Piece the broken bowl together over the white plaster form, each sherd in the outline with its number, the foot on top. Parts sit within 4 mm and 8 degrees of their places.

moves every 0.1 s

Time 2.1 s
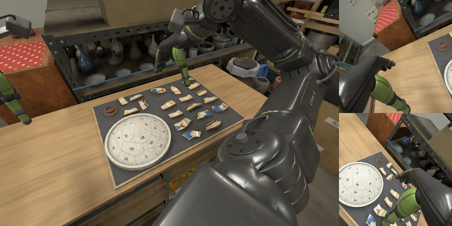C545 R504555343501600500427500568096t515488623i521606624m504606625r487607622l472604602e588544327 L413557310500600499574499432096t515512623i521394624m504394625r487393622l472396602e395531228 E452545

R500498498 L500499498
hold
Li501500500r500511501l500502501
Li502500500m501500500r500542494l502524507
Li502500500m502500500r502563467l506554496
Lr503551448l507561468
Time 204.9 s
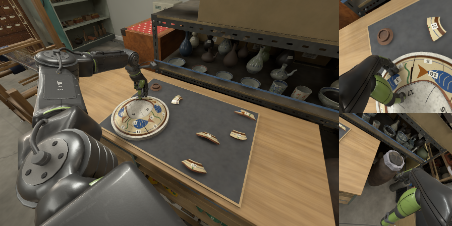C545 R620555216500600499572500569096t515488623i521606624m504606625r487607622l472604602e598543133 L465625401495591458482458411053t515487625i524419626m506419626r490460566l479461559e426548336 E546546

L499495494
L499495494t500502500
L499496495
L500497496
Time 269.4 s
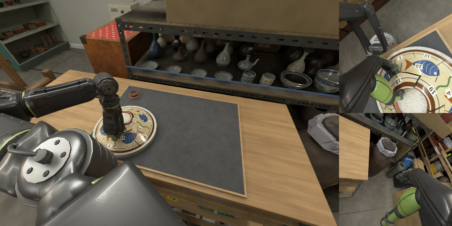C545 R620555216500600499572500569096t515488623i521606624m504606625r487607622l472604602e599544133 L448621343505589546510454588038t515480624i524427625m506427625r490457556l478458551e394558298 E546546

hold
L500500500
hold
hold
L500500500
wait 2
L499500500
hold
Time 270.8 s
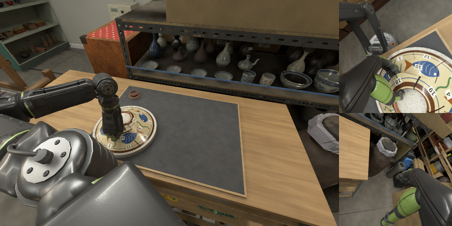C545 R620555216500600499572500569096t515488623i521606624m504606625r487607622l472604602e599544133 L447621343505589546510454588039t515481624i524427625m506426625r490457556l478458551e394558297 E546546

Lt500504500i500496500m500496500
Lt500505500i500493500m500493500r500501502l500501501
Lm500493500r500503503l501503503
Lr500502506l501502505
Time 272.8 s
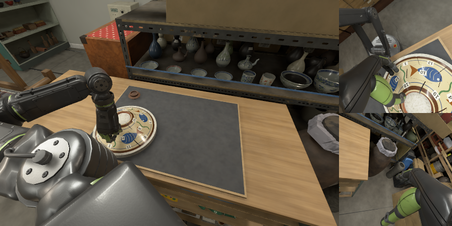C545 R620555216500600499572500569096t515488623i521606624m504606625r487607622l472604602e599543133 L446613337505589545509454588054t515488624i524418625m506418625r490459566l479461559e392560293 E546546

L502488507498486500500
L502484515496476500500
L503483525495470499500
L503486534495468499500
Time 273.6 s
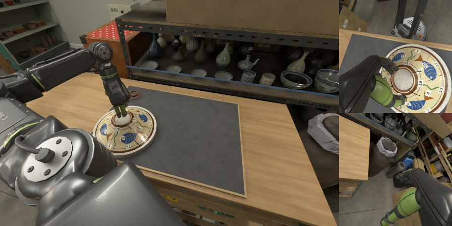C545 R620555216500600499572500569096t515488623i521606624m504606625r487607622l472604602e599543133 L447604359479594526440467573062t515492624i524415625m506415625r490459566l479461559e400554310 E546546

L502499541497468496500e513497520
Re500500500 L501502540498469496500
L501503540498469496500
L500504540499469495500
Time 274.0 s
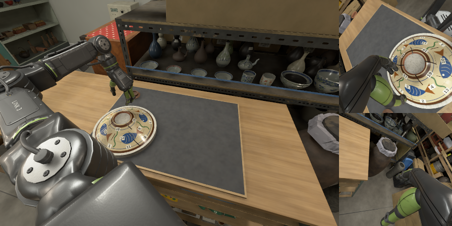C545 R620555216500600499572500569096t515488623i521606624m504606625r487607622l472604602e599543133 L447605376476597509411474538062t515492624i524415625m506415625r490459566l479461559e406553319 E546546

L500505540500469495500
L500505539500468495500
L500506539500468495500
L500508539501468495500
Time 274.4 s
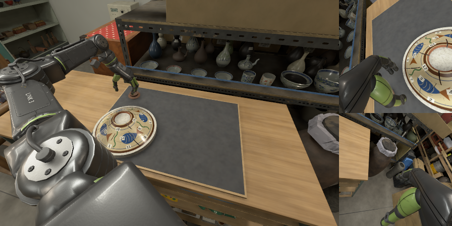C545 R620555216500600499572500569096t515488623i521606624m504606625r487607622l472604602e599543133 L447608393481598497402481493062t515492624i524415625m506415625r490459566l479461559e412551325 E546546

L500509538502468495500
L500510537503469495500
L500511536503469496500
L500513536504468496500
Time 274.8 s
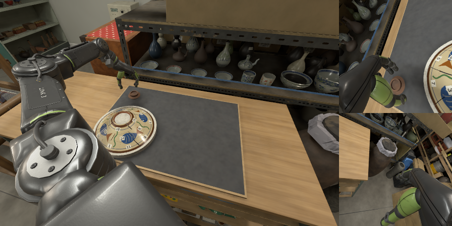C545 R620555216500600499572500569096t515488623i521606624m504606625r487607622l472604602e599543133 L448612410491599493415488448062t515492624i524415625m506415625r490459566l479461559e418551330 E546546

L500514533504468497500
L499514528504468497500
L499512521504473498500
L500509512504482499500
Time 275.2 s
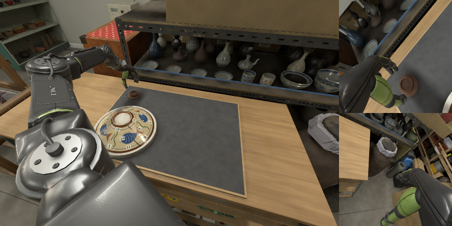C545 R620555216500600499572500569096t515488623i521606624m504606625r487607622l472604602e599543133 L448618422498600495447495416062t515492624i524415625m506415625r490459566l479461559e421552333 E546546

L501505505503491500500
L500502501501496500500
hold
L500499499
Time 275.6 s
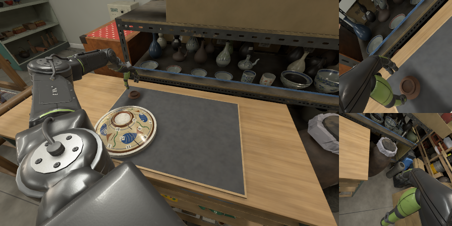C545 R620555216500600499572500569096t515488623i521606624m504606625r487607622l472604602e599543133 L448620424499600497454497411062t515492624i524415625m506415625r490459566l479461559e422552333 E546546

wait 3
L500498498
hold
hold
L500498499
hold
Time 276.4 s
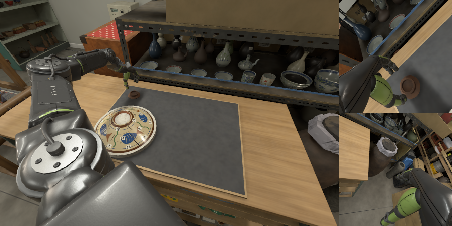C545 R620555216500600499572500569096t515488623i521606624m504606625r487607622l472604602e599543133 L448620424499600497454497411062t515492624i524415625m506415625r490459566l479461559e421552333 E546546

L500500499
L500506499
L500514500
L500522500
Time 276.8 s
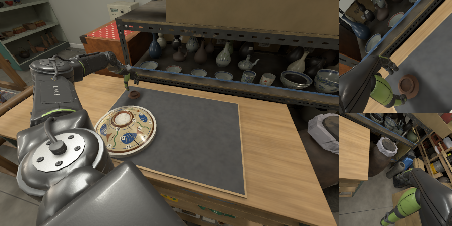C545 R620555216500600499572500569096t515488623i521606624m504606625r487607622l472604602e599543133 L448624424499600497454497411062t515492624i524415625m506415625r490459566l479461559e422553334 E546546

L500527499501500500500
L500526499
L499521499
L500515499
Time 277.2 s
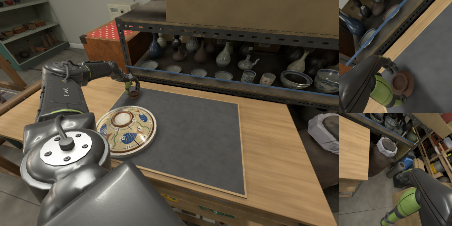C545 R620555216500600499572500569096t515488623i521606624m504606625r487607622l472604602e599543133 L447635423499600498454498411062t515492624i524415625m506415625r490459566l479461559e425556335 E546546

L500509499t500493500i500507500m500506500
L501504499i500512500m500511500
L501501500i500507500
Lt500496500i500505500m500505500
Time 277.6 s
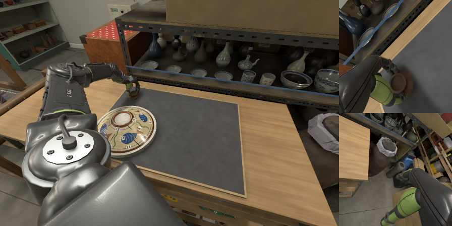C545 R620555216500600499572500569096t515488623i521606624m504606625r487607622l472604602e599543133 L447637424499600499454499411049t515486624i524423625m506421625r490459566l479461559e427557336 E546546

Lt500501500i499500500m500505500
L499499498t500497500i499502500m500502500
L499498498t500492499i499504499m500504499r500500498l500500498
Lt501487499i500506499m500505499r500500497
Lt501489499l501500497
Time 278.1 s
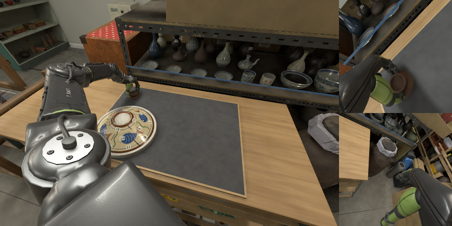C545 R620555216500600499572500569096t515488623i521606624m504606625r487607622l472604602e599543133 L447637424499600498454498411047t515485624i524424625m506422625r490459564l479461558e426557336 E546546

Lt501488499i500507499m500507499r500500497
Lr500500497l501499497
L500498499
L500495499i499507499r500500497l500500498
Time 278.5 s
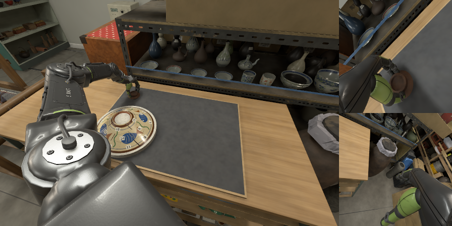C545 R620555216500600499572500569096t515488623i521606624m504606625r487607622l472604602e599543133 L447637424499600498454498411046t515485624i524424625m506423625r490460561l479460555e426557336 E546546

L500491499m500506499l500500498
L501484499m500505499r500499497l500500498
L501478498
L500474495500501500500
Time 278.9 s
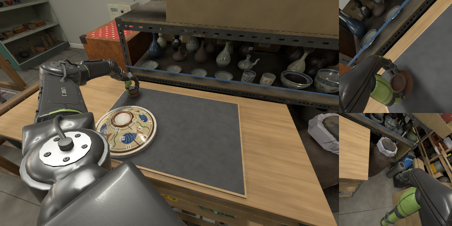C545 R620555216500600499572500569096t515488623i521606624m504606625r487607622l472604602e599543132 L447631423499600498454498411046t515485624i524425625m506423625r490459558l479460552e424555334 E546546

L500471489500503500500r499499499l500499499
L500467476500506500500
L501464462500509500500
L501465453500510500500r500499499l500499499
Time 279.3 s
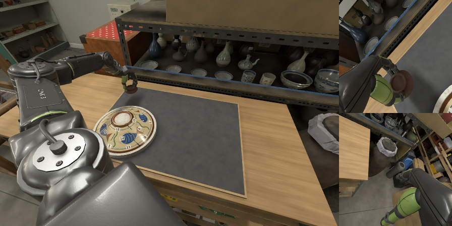C545 R620555216500600499572500569096t515488623i521606624m504606625r487607622l472604602e599543132 L447619414499600498447498415046t515485624i524425625m506423625r490458557l479459552e412551325 E546546

L502469449500510500500e466501460
Re500500500 L502475448500510500500
L503479446499510500500
L503483444499510500500
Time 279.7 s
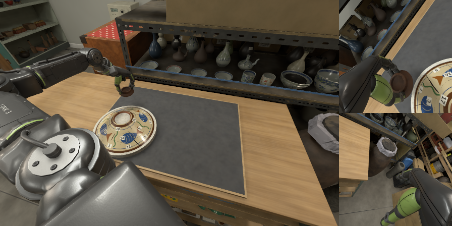C545 R620554216500600499572500569096t515488623i521606624m504606625r487607622l472604602e599543133 L448607393498600499435498424046t515485624i524425625m506423625r490457556l478458551e399551309 E546546

L502487444499510499500
L502491444499510499500e483503459
L503496444499510500500e486504459
L504505451499511500500e490504465
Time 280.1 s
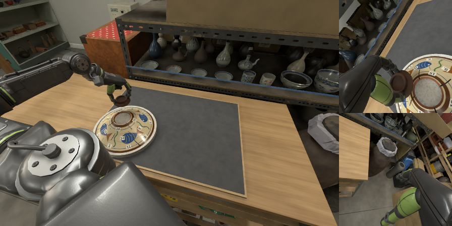C545 R620555216500600499572500569096t515488623i521606624m504606625r487607622l472604602e599543133 L449603369499600499425499434046t515485624i524425625m506423625r490457556l478458551e391552291 E546546

L503513460498510499500
L502516476498508499500
L501513490499505500500
L502507498
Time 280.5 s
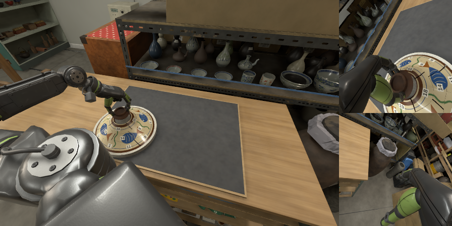C545 R620555216500600499572500569096t515488623i521606624m504606625r487607622l472604602e599543133 L449609358499600498418498443046t515485624i524425625m506423625r490457556l478458551e389553283 E546546

L501502500
hold
hold
hold
hold
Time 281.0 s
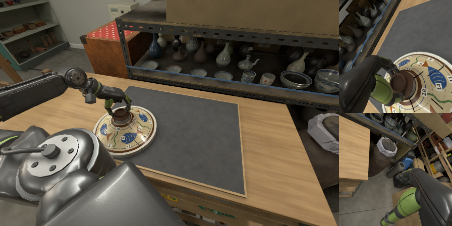C545 R620555216500600499572500569096t515488623i521606624m504606625r487607622l472604602e599543133 L449610357499600498418498443046t515485624i524425625m506423625r490457556l478458551e389553283 E546546

L502500502
hold
hold
hold
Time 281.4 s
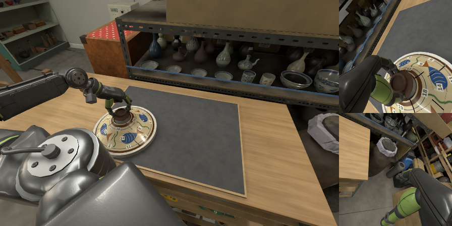C545 R620555216500600499572500569096t515488623i521606624m504606625r487607622l472604602e599543133 L449610358499600498418498443046t515485624i524425625m506423625r490457556l478458551e389553284 E546546

L501504501
L500509501
L500511501
L500509501
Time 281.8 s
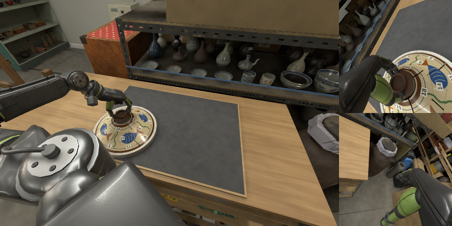C545 R620555216500600499572500569096t515488623i521606624m504606625r487607622l472604602e599543133 L449614358499600498418498443046t515485624i524425625m506423625r490457556l478458551e389553284 E546546

L501505501t502488499
L501502500
hold
hold
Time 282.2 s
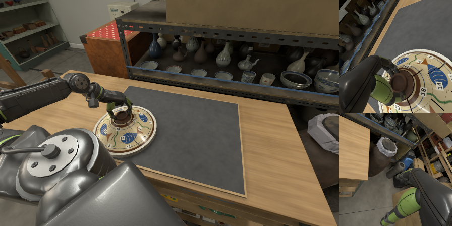C545 R620555216500600499572500569096t515488623i521606624m504606625r487607622l472604602e599543133 L449615358499600498418498443046t516485625i524425625m506423625r490457556l478458551e389554285 E546546

hold
L501500501t501491499i499505499m500504499
Lt500497500i500502500m500501500
Lt500501500i500499500m500499500
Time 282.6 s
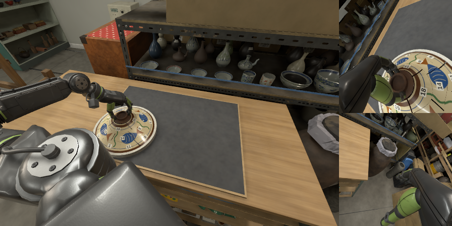C545 R620555216500600499572500569096t515488623i521606624m504606625r487607622l472604602e599543133 L449616358499600498418498443047t516485625i524424625m506423625r490457556l478458551e390554285 E546546

L500499500t500503500i500497500m500497500
Lt500505500i500495500m500495500
Lt500506500i500492500m500493500r500500503l500501504
Lt499503500i500494500m500495500r500501504l500501503
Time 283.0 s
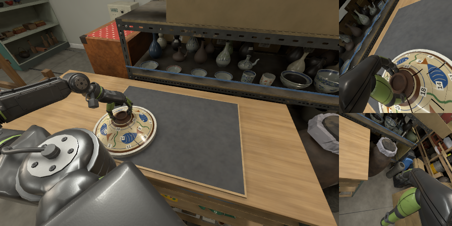C545 R620555216500600499572500569096t515488623i521606624m504606625r487607622l472604602e599543133 L449615358499600498418498443057t516490625i524419625m506418625r490457557l478459552e390554285 E546546

Lr500502507l501502505
Lr500501504l500500503
L501499500r500499503l500500503
L501497500r500500502l500500503
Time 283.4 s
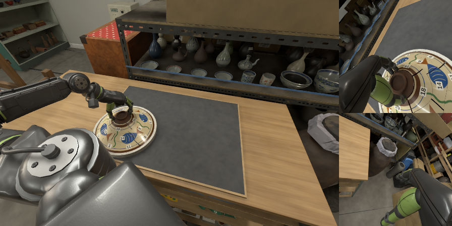C545 R620555216500600499572500569096t515488623i521606624m504606625r487607622l472604602e599543133 L449615358499600498418498443061t515491625i524415625m506416625r490459563l478460556e390554285 E546546

L501495500r500500502l500500502
L501493500
L501489500r500501501l501500501
L501484501i499500500r500501501
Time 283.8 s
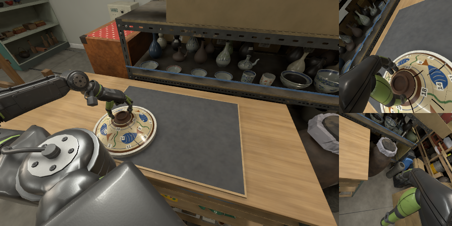C545 R620555216500600499572500569096t515488623i521606624m504606625r487607622l472604602e599543133 L449612358499600498418498443061t515491625i524415625m506416625r490459565l478460559e389553284 E546546

L501482500e500501498
Re501501501 L500483500r500500501l500501501
L500490501
hold
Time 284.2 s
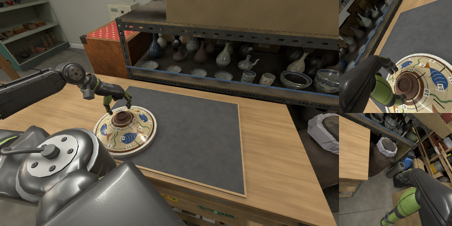C545 R620555216500600499572500569096t515488623i521606624m504606625r487607622l472604602e599543133 L449606358499600498418498443061t515491625i523415625m506416625r490460566l479461560e389553284 E546546

L501499500
hold
L501499500t500506500i500494500m500493500
L501494501500500502500t500511500i500489500m500488500
L500488502499500503500m500490500
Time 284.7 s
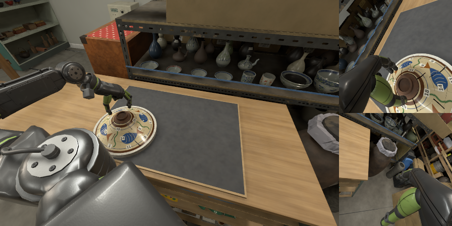C545 R620555216500600499572500569096t515488623i521606624m504606625r487607622l472604602e599543133 L449605358498600498418497443072t515496625i523410625m506409625r490460566l478461560e389553284 E546546

L499478506496500506500
L497468511495500508500
L495461517494500509500
L491459523494500509500
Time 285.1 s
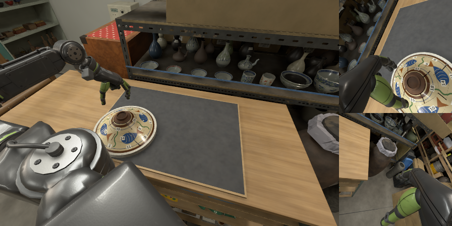C545 R620555216500600499572500569096t515488623i521606624m504606625r487607622l472604602e599543133 L447593362488599492419485444083t515502625i523405625m506404625r490460566l478461560e391548292 E546546

L489459526494500509500e515494538
L488460527495500510500e518497540
L490463525495500510500
L492469521495500509500
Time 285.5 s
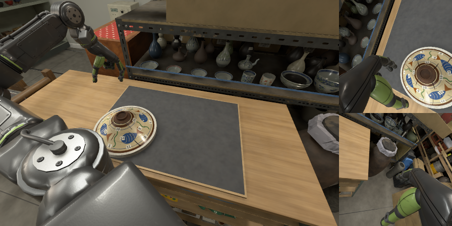C545 R620555216500600499572500569096t515488623i521606624m504606625r487607622l472604602e599544133 L441576373475595484422470445083t515502625i523405625m506404625r490460566l478461560e399546308 E546546

L494478515496500507500
L497486508497500505500
L499493503
hold
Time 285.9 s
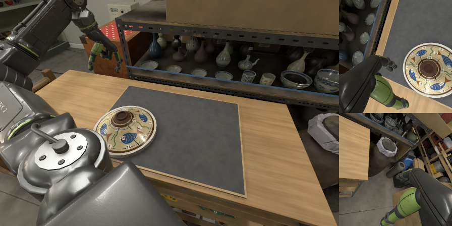C545 R620555216500600499572500569096t515488623i521606624m504606625r487607622l472604602e599544133 L439569377468592479424462447083t515502625i523405625m506404625r490460566l478461560e404546316 E546546

hold
hold
hold
hold
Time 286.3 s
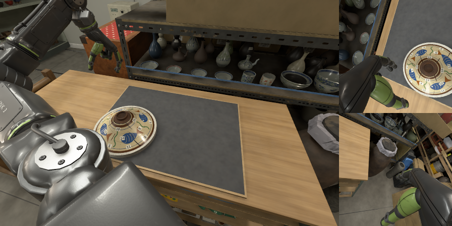C545 R620555216500600499572500569096t515488623i521606624m504606625r487607622l472604602e599544133 L439569377468592480424462447083t515502625i523405625m506404625r490460566l478461560e404546316 E546546

hold
hold
hold
hold
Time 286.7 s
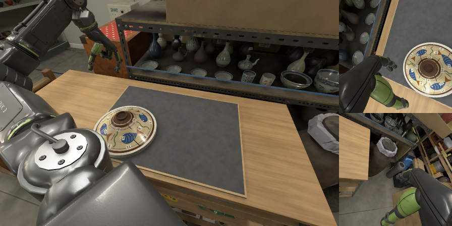C545 R620555216500600499572500569096t515488623i521606624m504606625r487607622l472604602e599544133 L439569377468592480424462447083t515502625i523405625m506404625r490460566l478461560e404546316 E546546

done
